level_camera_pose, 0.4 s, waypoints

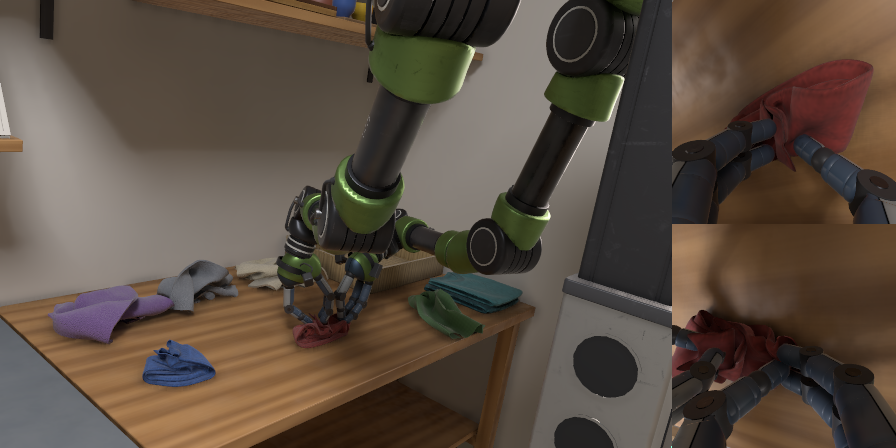R 83 499 1240, -25 93 -28, 62 37 69, 0, tips 0 -4 144, 12 3 147, -12 3 147. L 21 490 1189, 40 91 8, -89 41 -19, 14, tips 0 16 145, 12 -15 147, -12 -14 147. Base. Camera 533, 3 23 97, 99 -13 0
R521625560475593472562537569000t500500500i500500500m500500500 L505623547540591508411541481014t500500500i500500500m500500500 B500500500

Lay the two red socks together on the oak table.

Rt500523485i500479488m500478487 L505621547540591508411541481019t500502500i500497500m500498500
